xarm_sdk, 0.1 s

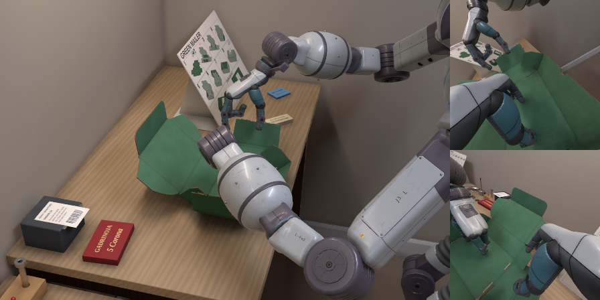R 662 -156 122, -11 24 -96, 95 32 -2, 49, tips 21 10 153, 21 105 155, 9 54 93. L 638 44 23, 0 0 -100, -7 100 0, 49, tips 21 -10 153, 21 -105 155, 8 -54 93. Base. Camera 327 1342 1028, 21 -81 -54, -97 -26 1
right.set_servo_cartesian([662.4, -156.3, 121.7, -178.5, -15.3, 108.1])
right.set_gripper_position(349)
right.move_thumb(21.2, 10.4, 153.2)
right.move_index(21.1, 105.2, 154.7)
right.move_middle(8.6, 54.2, 93.0)
left.set_servo_cartesian([638.1, 43.7, 22.6, -179.7, 0.2, -175.8])
left.set_gripper_position(353)
left.move_thumb(21.4, -9.9, 153.2)
left.move_index(21.2, -105.1, 154.7)
left.move_middle(8.4, -54.4, 93.2)
base.move(0.0, 0.0, 0.0)

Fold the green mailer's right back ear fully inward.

right.set_servo_cartesian([676.3, -167.7, 115.8, -176.3, -16.9, 93.5])
right.move_thumb(21.3, 10.0, 153.2)
right.move_index(21.1, 105.1, 154.8)
right.move_middle(8.6, 54.2, 93.1)
left.set_servo_cartesian([638.4, 45.3, 3.7, -180.2, -0.1, -175.7])
left.set_gripper_position(351)
left.move_thumb(21.5, -10.3, 153.4)
left.move_index(21.1, -106.0, 154.9)
left.move_middle(8.4, -54.4, 93.3)
base.move(-0.1, 0.0, 0.0)
